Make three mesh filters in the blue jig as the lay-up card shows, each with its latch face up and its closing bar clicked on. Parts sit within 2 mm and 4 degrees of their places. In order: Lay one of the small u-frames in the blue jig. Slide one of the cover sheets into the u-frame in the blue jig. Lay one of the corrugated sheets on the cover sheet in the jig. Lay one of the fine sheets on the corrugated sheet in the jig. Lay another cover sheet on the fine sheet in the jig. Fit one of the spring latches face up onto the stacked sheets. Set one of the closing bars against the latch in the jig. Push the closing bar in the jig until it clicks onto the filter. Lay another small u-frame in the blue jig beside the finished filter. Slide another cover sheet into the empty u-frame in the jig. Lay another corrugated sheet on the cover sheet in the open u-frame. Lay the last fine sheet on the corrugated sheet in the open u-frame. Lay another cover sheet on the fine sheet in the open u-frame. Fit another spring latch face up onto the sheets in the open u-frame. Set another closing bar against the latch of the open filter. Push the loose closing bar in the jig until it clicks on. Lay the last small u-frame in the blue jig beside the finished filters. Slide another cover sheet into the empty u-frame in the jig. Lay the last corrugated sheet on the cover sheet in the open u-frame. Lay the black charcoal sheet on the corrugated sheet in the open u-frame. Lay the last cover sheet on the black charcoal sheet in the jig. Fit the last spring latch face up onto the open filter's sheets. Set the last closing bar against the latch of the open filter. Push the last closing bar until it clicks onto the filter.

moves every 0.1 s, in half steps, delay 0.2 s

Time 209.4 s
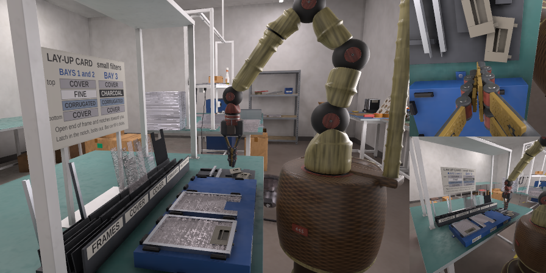C510 R529579528500600500598500479000e594431502

R516476571
R516478567502500500520
R513482552
R509486536
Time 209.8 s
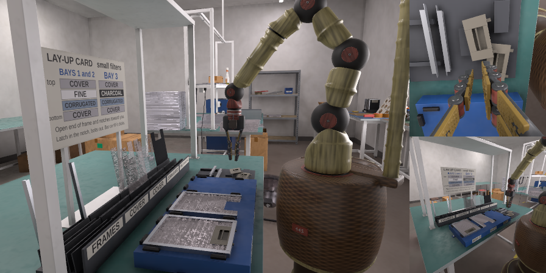C510 R533575542500600499598500479023e596430505

R505492519502500498500
hold
hold
hold
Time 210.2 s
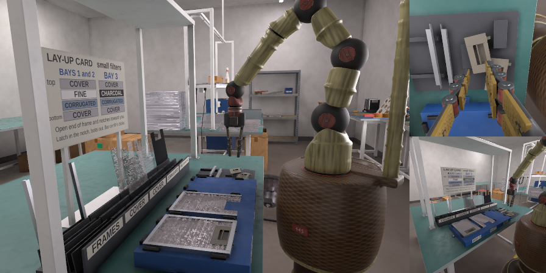C510 R533573547500600500598500479026e596430506

R511510496500494500496
R517524492500486500490
R524538489500478500500
R528542488500476502487
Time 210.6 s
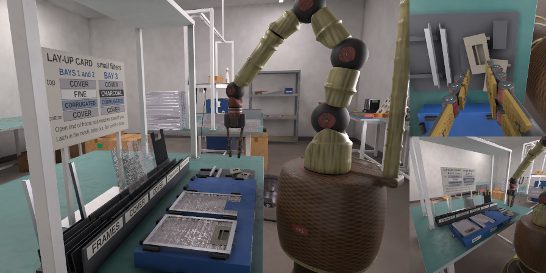C510 R535576546500600500599500484026e596431506

R526538488500478502500
R520526491500484500500
R511512496
hold
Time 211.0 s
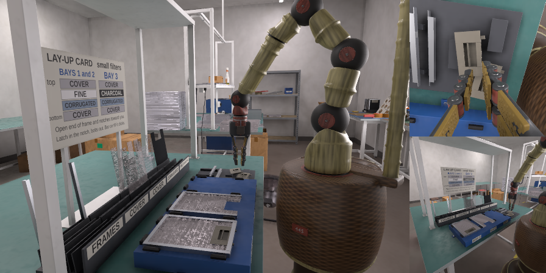C510 R540585544500600500600500500013e594433508

hold
hold
R501500508499500496500
R499504518496500489500
R498506526494502485500
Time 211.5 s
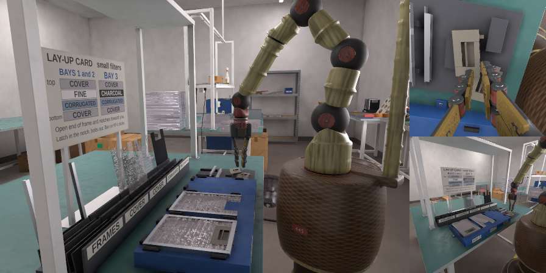C510 R540585544501600500600499500013e593433509

R500508530492502483500
R500510524494502485500
R502514514497502490500
R503516505
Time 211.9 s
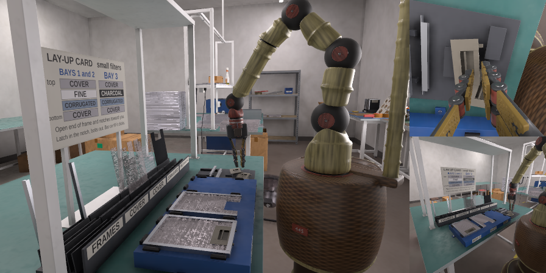C510 R539587549512599495599488499013e584436516

R502516500
R502516500
R502514500
R502508500
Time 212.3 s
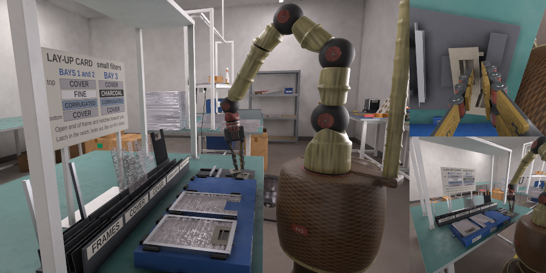C510 R539591550515599494599485498013e580439518

hold
hold
R502496500500500500487
hold
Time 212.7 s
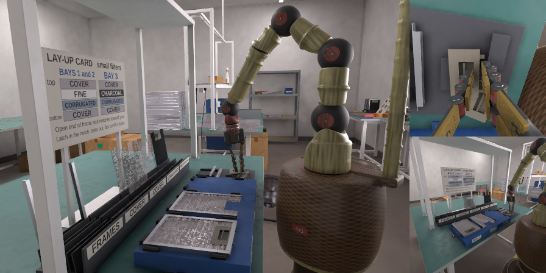C510 R539593551515599494599485498013e580439519

hold
hold
hold
hold
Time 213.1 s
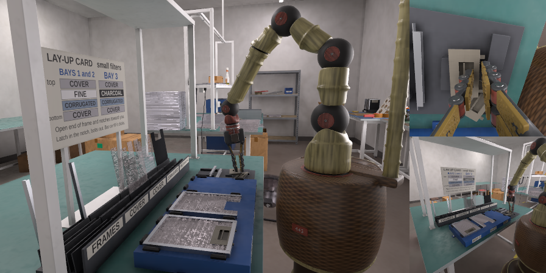C510 R539593551515599494599485498011e579439519

hold
hold
hold
hold
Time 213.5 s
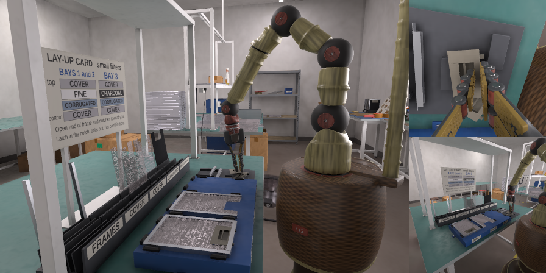C510 R539593551515599494599485498007e579439519

hold
hold
hold
hold
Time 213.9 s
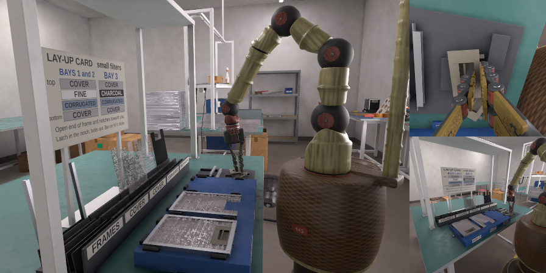C510 R539593551515599494599485498007e579439519

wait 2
R504478499
R503458496
R496438485
R489432468
R471450433
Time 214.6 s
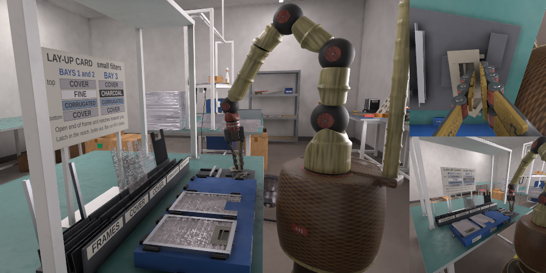C510 R539587550515599494599485498007e584436515

R459480397
R452498376
R448498371
R452498372
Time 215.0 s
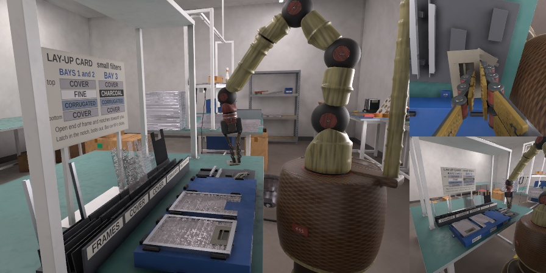C510 R531579531516599496599484498007e585433506

R456498370495500503500
R471500366497502506500
R487498365499506508500
R512498364501508510500
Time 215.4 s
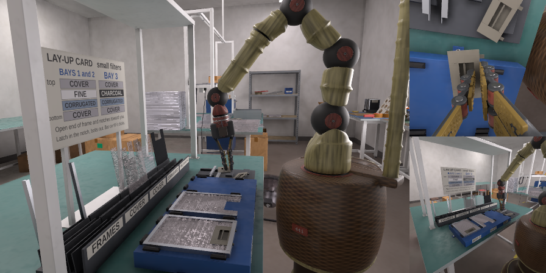C510 R521579507515599496599485498007e582433498

R532498367500510512500
R547500371502512512500
R554502379502512512500
R554506391501508508500
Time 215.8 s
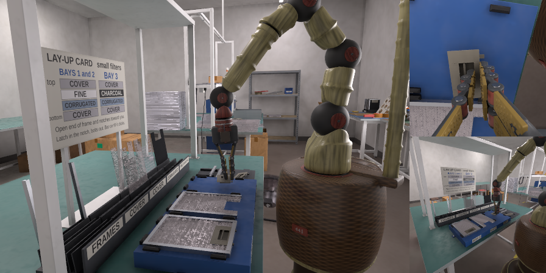C510 R524579479507600499599493492007e590431489

R548510404499506506500
R543514415
R537516425
R529514442
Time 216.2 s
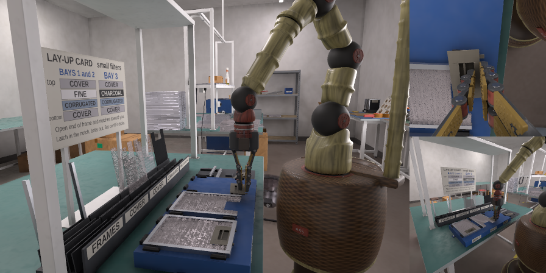C510 R534581457500600502599500486007e595431484

R518510460
R509506481
hold
hold
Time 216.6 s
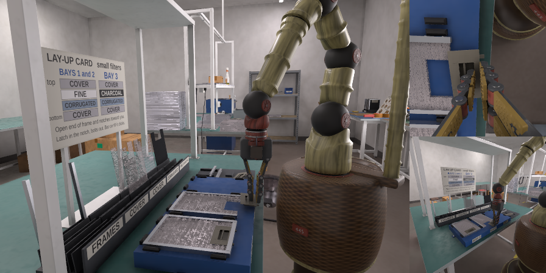C510 R539584445500600501599500486007e593432480

R502498502
hold
hold
hold
R499498504
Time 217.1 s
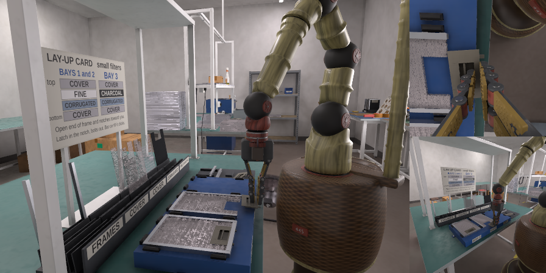C510 R539584445501600500599499486007e593432480

hold
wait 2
R500498500500500498500
R498500498497496493500
R496502497497494493500
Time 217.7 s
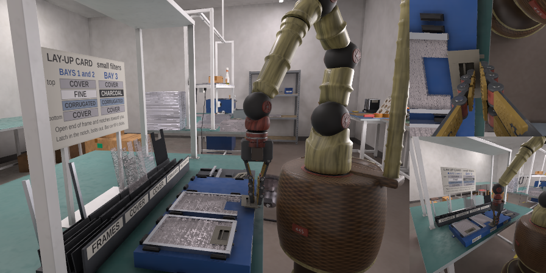C510 R539585445501600500599499486007e593432480

R495504495499494496500
R493504495
R492502497498496500500
R492500499
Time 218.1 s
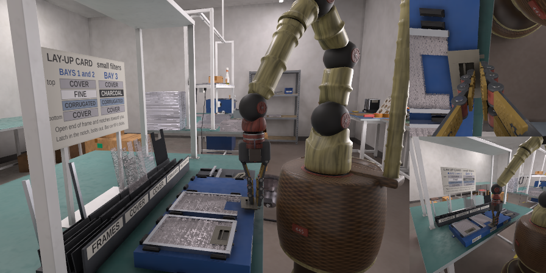C510 R538586444505600500599495490007e589434478

R490500501
R490500503
R490500503
R493500503
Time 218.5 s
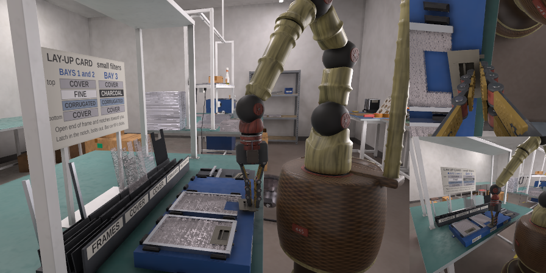C510 R536587444505600499599495491007e588434478

R497500504
R499500506
R499498508
R495498507
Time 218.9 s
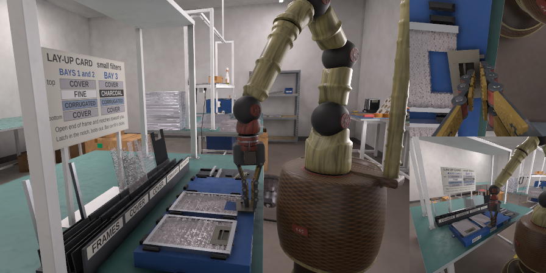C510 R535587444505600499599495491007e587435478

R492496503502502500500
R490496501502506500500
R490498501500508500500
R490498503498508500500
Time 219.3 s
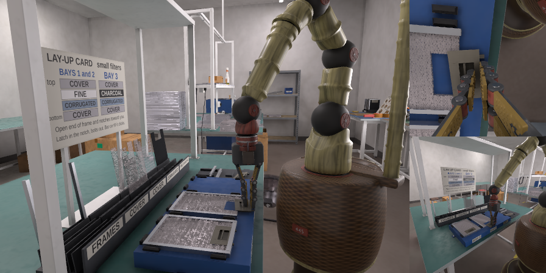C510 R533587445505600499599495489007e586435477

R488496500500508502500
R488496500500508502500
R490498501500506500500
R490498503500506500500
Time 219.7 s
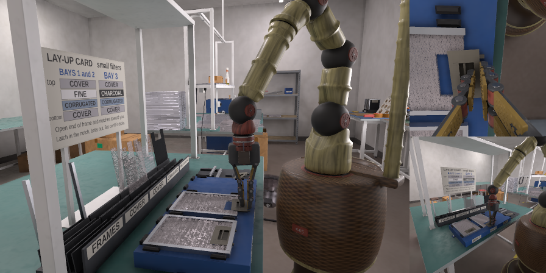C510 R530587444504600499599496483007e584435477

R490498503500506500500
R490496503500506500500
R490496503
R488496502
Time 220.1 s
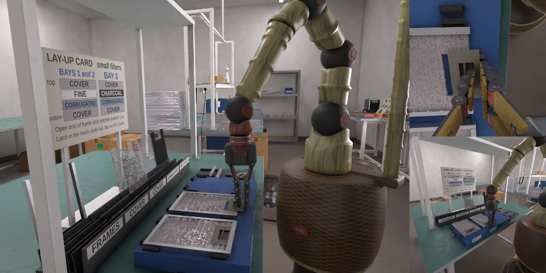C510 R529587445505600499598495480007e583436477

R487498504
R489500504
R493500503
hold
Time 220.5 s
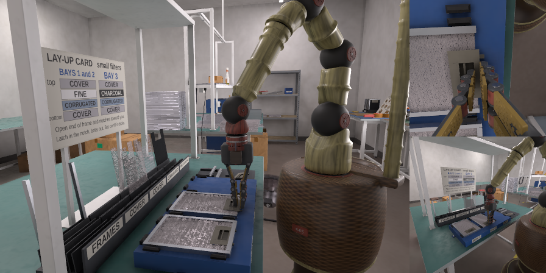C510 R526587445505600499598495478007e581436476

hold
hold
R500500500498500502510
R500500500498500500505
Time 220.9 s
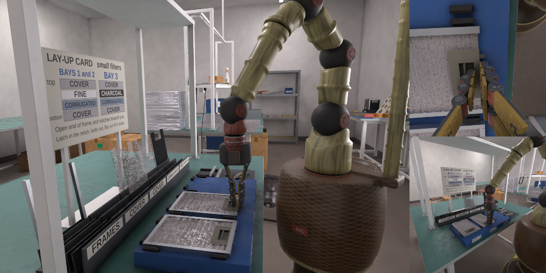C510 R525587445505600499598495478007e581436476

hold
hold
hold
hold
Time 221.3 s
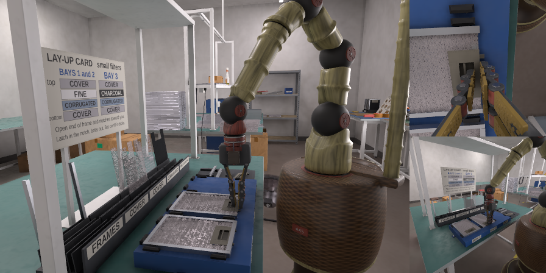C510 R525588445505600499597495478013e580436476

R502498502
hold
hold
R502488502
R502478502
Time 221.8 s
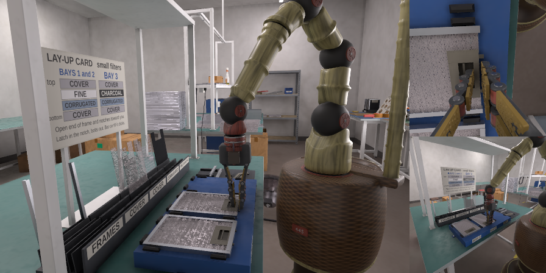C510 R525588445505600498598495478012e581436476

R502464502
R501454504
R498440516
R496432538500500500503
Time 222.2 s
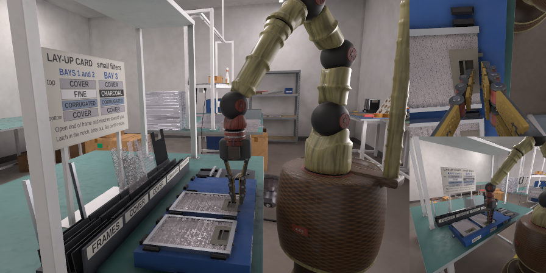C510 R525580446505600498598495478012e585434479

R491448577502500502500
R486476611502500502505
R481494629
R479498632502500502507
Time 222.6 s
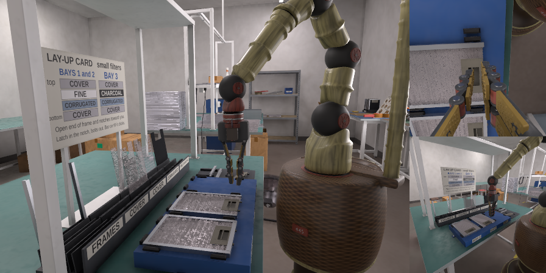C510 R523571463503600498598496478012e593430486

R480500635
R482500635504500503509
R482498635
R480498635506500503507
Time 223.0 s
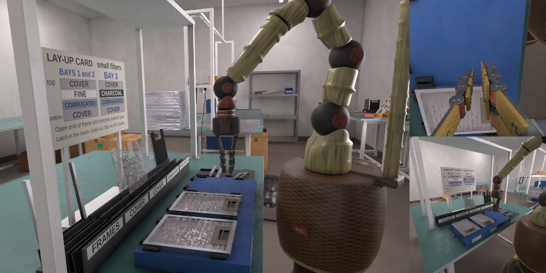C510 R519571491502600497598497478019e594429493

R480498635
R483500633
R483498633504498503500
R483502633506498503503
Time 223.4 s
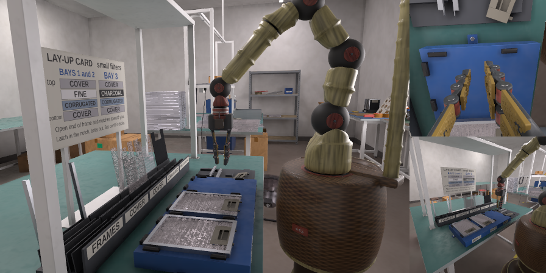C510 R516571515501600498598498478023e590430500

R483510629
R484522621
R487530603
R490534583
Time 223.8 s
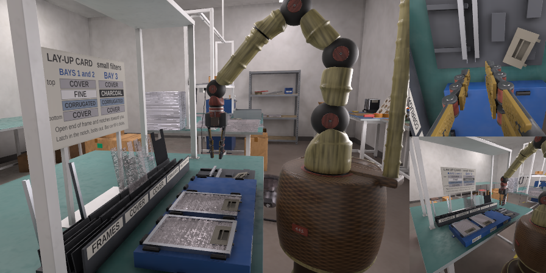C510 R512574545500600499598499479026e582433510

R494528558
R496520538
R501510518
hold
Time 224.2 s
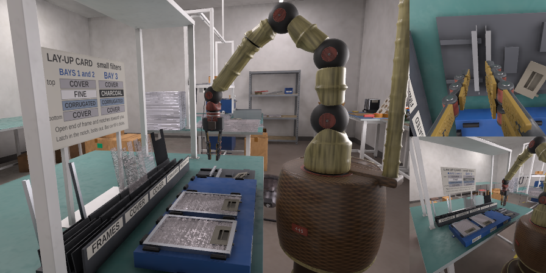C510 R510580555501600499598499479026e576438517

R502498500
hold
R502500500
R501512496
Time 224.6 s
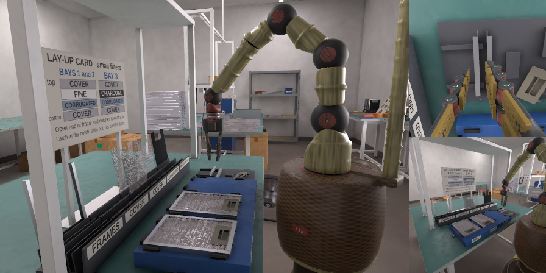C510 R510580556500600500598500479026e575438518

R499528494500502502497
R497540492
R497544492
R501538494
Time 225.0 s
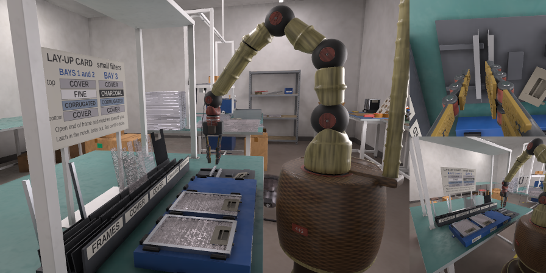C510 R509587555500600500598500478026e572440519

R502530498
R502514500
hold
hold
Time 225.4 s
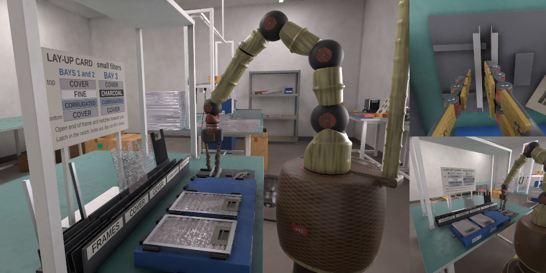C510 R509593554500600500598500479023e568443521

R504496501500500500484
hold
hold
hold
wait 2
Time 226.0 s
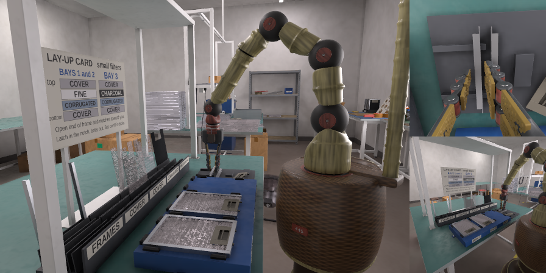C510 R509593555500600500598500479019e569443521

hold
hold
hold
R502498498500500500497
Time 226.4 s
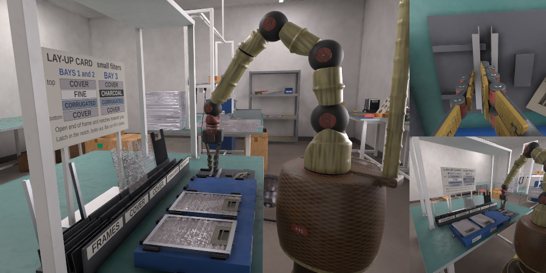C510 R509593555500600500598500479010e568443521

R502496498500500500497
R502496498500500500497
hold
R502498500
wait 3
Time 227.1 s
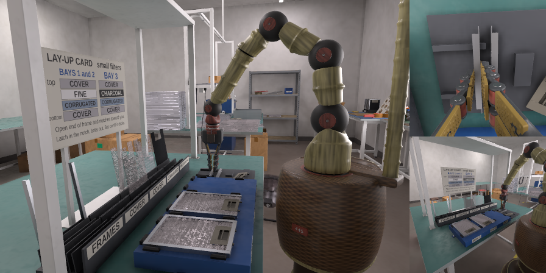C510 R509593554500600500598500478009e568443521

hold
hold
R504496499
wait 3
R502480500
R502458498
R504436486
